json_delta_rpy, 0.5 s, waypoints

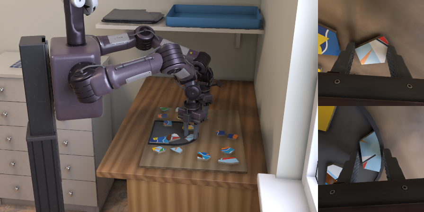R 515 -36 36, 0 0 -100, 65 -76 0, 38. L 633 162 32, 0 0 -100, 12 -99 0, 50. Base. Camera 11 -1620 883, 20 90 -39, 97 -22 0

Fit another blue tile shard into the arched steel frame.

{"right": {"position": {"x": 25.0, "y": -60.0, "z": 23.9}, "rotation": {"roll": -0.1, "pitch": 0.1, "yaw": 15.1}, "grip": 0.70}, "left": {"position": {"x": -12.6, "y": -15.8, "z": 22.7}, "rotation": {"roll": 0.4, "pitch": 0.3, "yaw": -7.9}, "grip": 0.35}, "base": {"forward": 0.1, "left": -0.2, "turn_left": 0.0}}
